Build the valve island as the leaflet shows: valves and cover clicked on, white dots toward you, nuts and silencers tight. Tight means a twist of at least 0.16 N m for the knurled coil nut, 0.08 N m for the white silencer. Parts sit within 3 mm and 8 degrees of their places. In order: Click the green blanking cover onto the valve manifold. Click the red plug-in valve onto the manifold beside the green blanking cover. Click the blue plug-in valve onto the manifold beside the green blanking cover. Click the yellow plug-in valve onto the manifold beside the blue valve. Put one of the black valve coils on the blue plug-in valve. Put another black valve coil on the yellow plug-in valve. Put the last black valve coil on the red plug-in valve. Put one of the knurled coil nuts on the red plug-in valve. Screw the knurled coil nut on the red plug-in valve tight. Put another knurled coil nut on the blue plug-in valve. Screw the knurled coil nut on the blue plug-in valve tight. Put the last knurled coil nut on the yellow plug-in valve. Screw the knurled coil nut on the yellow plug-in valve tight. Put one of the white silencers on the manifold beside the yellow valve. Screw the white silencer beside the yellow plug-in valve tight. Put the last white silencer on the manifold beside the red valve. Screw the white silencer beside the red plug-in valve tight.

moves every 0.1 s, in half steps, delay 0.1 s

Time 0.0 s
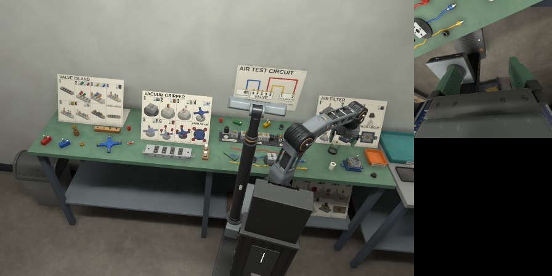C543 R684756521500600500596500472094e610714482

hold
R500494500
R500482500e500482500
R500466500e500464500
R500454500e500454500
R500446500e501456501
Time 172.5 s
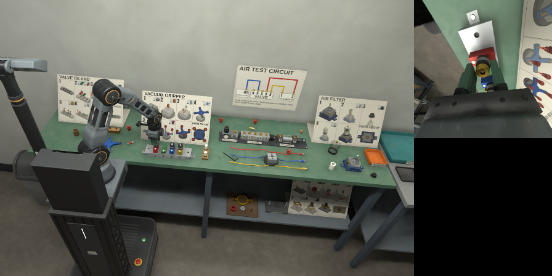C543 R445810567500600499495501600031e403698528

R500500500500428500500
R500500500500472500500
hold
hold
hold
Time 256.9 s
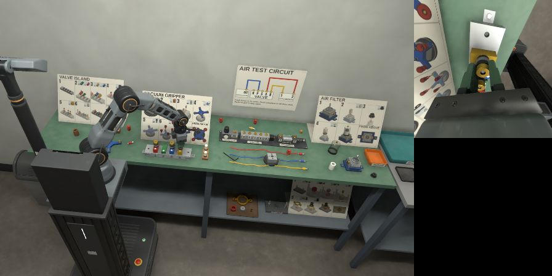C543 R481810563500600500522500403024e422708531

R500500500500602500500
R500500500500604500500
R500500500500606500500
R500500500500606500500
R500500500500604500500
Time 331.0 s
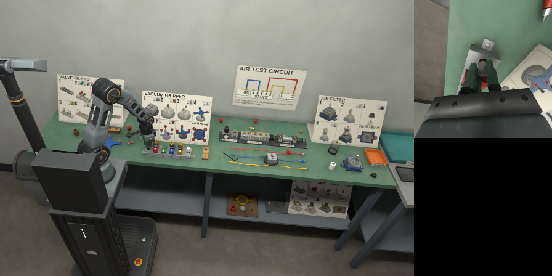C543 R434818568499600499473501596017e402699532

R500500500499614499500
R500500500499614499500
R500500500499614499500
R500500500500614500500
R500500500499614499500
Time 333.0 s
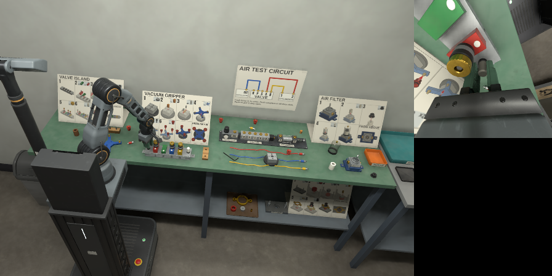C543 R434819568499600499435499424017e402699532

R500500500499608499500
R500500500500570500500
hold
R501500499500506500500
hold
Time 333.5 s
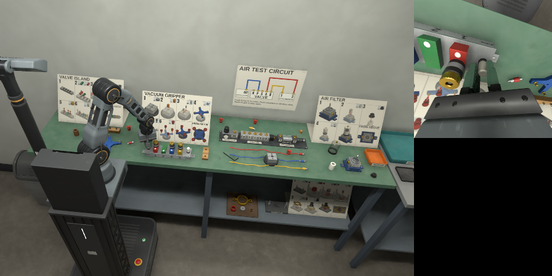C543 R434819568499600499406499466017e402699532

hold
R500500500500500500514
R500500500500500500505
hold
hold
R500496500
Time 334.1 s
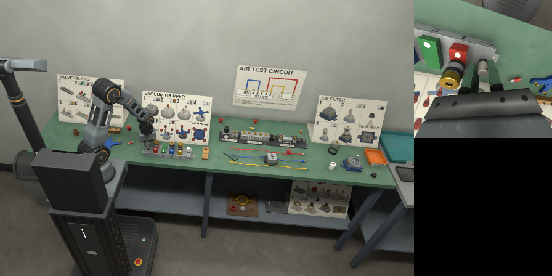C543 R434819568499600499406499466022e402699532

R500476500
R500452500500498500500
R500428500500486500500
R500418500500470500540
R500418500500452500540
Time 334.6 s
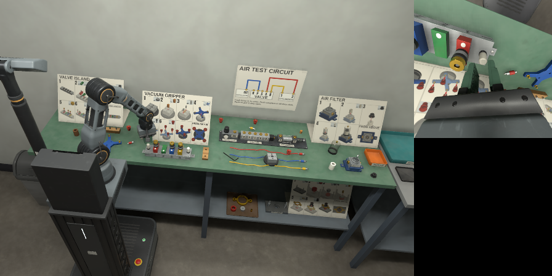C543 R434805568500600499410499457022e395695524

R499426499500440500540
R499430499500436500540
R497432497500436500540
R494434494500434500540
R492436491500436500535
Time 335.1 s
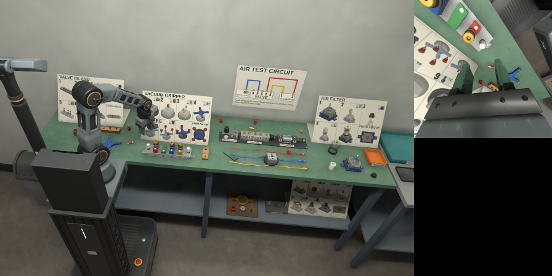C543 R433788567500600500442500418049e387692515

R489448486500446500500
R486462483500456500500
R488480484499470501500
R489492489499484501500
R494500494500494500500
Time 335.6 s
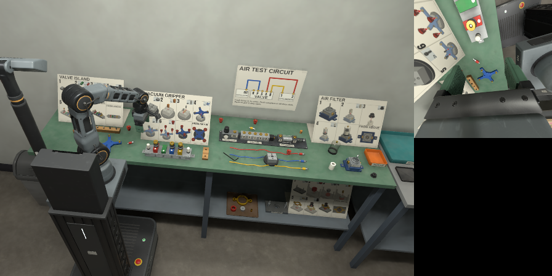C543 R430778563500600500480500402080e379691506

R499500499500498500500
hold
hold
hold
hold
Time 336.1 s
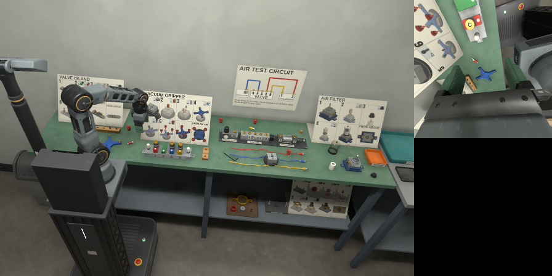C543 R430778563500600500481500402080e379691506

hold
hold
hold
hold
hold
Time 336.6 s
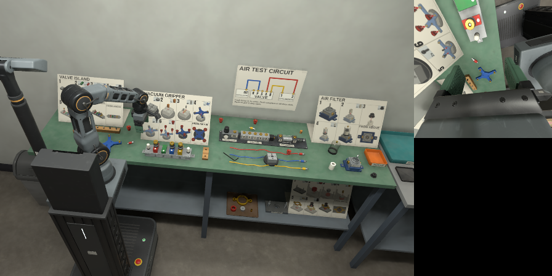C543 R430778563500600500481500402080e379691506

done
